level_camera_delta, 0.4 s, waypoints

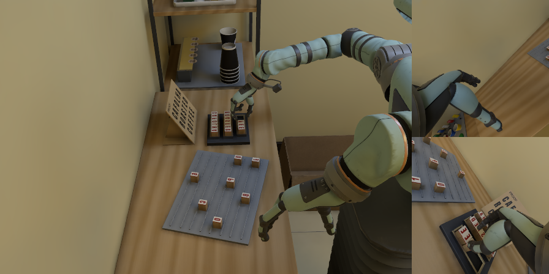R 73 825 1156, 0 100 -1, -96 -1 -27, 18, tips 13 18 104, 13 60 105, 6 37 62. L 111 511 411, 0 100 0, 100 0 -3, 81, tips 13 10 103, 18 -89 104, 3 -89 105. Base. Camera 903, -4 62 79, 100 6 0

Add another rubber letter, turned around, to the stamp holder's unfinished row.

R509500455500423500500t500500500i500500500m500501500 L500500500500500500500 B500500500
